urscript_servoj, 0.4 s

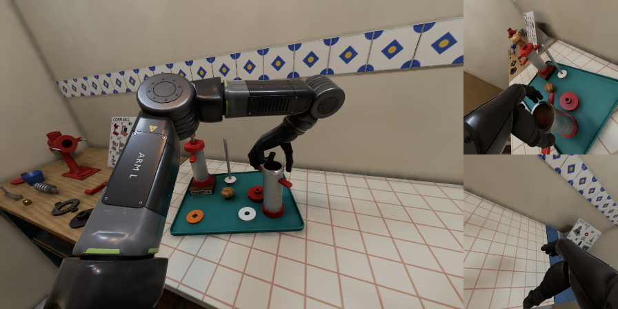R joints 117 43 -63 94 -103 104 -134, 527 -220 1140, 0 0 -100, 100 0 0, 96, tips 15 -12 123, 21 106 124, 4 106 125, -13 107 122, -28 104 102. L joints 141 32 -128 83 106 -116 146, 500 316 1032, 0 0 -100, 38 -93 0, 77, tips 15 -1 124, 24 -93 125, 6 -93 125, -10 -40 66, -21 -39 60. Torso joints 190. Head 47 21. Camera 138 68 1302, 58 68 -46, 72 -69 -11
servoj([2.0407, 0.7513, -1.1010, 1.6427, -1.7961, 1.8236, -2.3365]) # right
rq_move(0) # right
set_thumb([0.015, -0.012, 0.123]) # right
set_index([0.021, 0.106, 0.124]) # right
set_middle([0.004, 0.106, 0.125]) # right
set_ring([-0.013, 0.107, 0.122]) # right
set_little([-0.028, 0.104, 0.102]) # right
servoj([2.4672, 0.5608, -2.2323, 1.4544, 1.8556, -2.0176, 2.5486]) # left
rq_move(51) # left
set_thumb([0.015, -0.001, 0.124]) # left
set_index([0.024, -0.093, 0.125]) # left
set_middle([0.006, -0.093, 0.125]) # left
set_ring([-0.010, -0.040, 0.066]) # left
set_little([-0.021, -0.039, 0.060]) # left
set_torso([0.190])
set_head([0.8130, 0.3691])

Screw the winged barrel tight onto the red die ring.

servoj([2.0403, 0.7511, -1.1013, 1.6418, -1.7963, 1.8233, -2.3369]) # right
servoj([2.4664, 0.5620, -2.2321, 1.4536, 1.8531, -2.0168, 2.5435]) # left
rq_move(76) # left
set_thumb([0.015, -0.005, 0.124]) # left
set_index([0.024, -0.088, 0.125]) # left
set_middle([0.006, -0.088, 0.125]) # left
set_little([-0.022, -0.040, 0.060]) # left
